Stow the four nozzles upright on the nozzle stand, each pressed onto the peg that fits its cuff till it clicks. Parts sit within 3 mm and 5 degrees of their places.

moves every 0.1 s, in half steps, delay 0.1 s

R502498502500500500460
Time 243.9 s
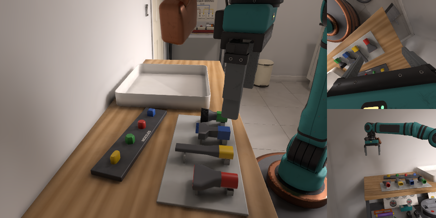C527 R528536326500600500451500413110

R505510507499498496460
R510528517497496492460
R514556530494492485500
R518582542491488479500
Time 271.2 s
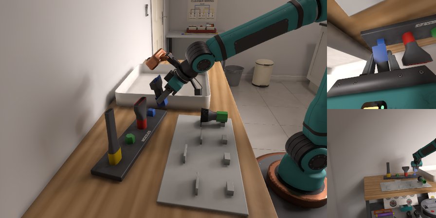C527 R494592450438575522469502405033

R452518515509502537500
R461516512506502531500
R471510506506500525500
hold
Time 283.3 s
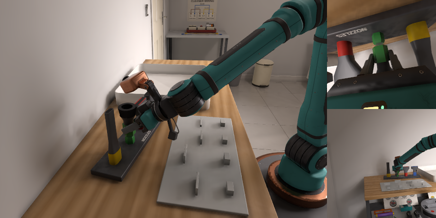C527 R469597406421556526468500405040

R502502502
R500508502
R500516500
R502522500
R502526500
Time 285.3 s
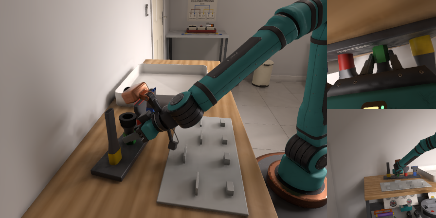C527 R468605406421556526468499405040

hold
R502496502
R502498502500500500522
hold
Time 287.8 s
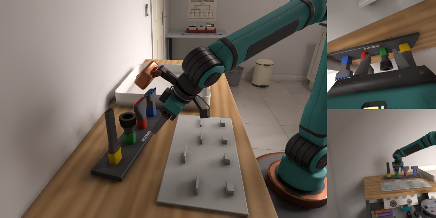C527 R494590397448584517468500405062

hold
hold
hold
hold
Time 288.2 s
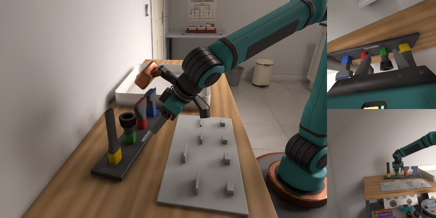C527 R494590397448584517468500405062

done
